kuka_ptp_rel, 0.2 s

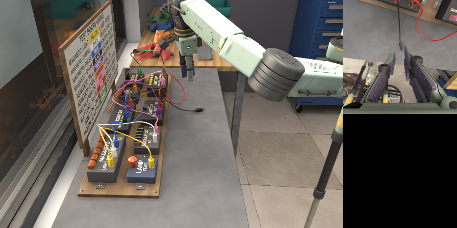R joints -44 105 72 97 63 101 -74, 687 -96 169, -9 -15 -99, 24 -96 12, 18. Torso joints 605. Base. Camera 697 854 594, 5 -85 -52, -100 -4 -2

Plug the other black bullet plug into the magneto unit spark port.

PTP_REL {A1 2.05, A2 -1.92, A3 3.52, A4 -1.43, A5 -4.06, A6 0.20, A7 -4.04}
SET_torso({t1 0.8})
